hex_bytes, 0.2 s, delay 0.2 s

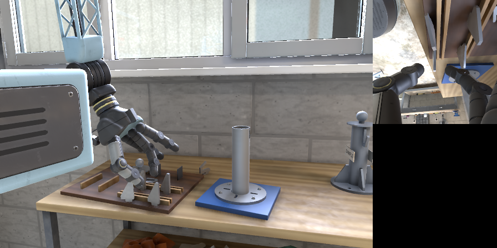R -108 247 691, 48 86 -15, 44 -9 89, 39, tips 0 -33 176, 30 125 157, 0 30 178, -30 124 157. Camera 340, 0 18 98, 100 2 0

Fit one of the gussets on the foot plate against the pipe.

8037F58B78167FE803D5C8008238008008008008007DB800800800800
